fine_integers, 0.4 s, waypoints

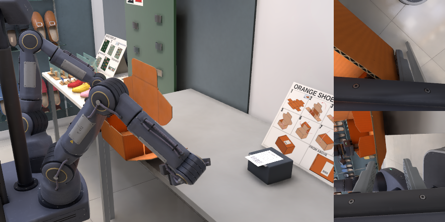R 356 -391 104, 18 89 -42, -1 -43 -90, 44. L 347 121 42, 0 -2 -100, -59 81 -1, 17. Base. Camera -227 -1323 738, 50 78 -37, 84 -54 -1
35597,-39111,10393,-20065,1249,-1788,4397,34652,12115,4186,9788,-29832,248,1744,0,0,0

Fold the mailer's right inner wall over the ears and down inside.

34667,-38387,6333,-19309,1271,-1696,4397,34607,12087,3978,9830,-29777,94,822,-7,0,1
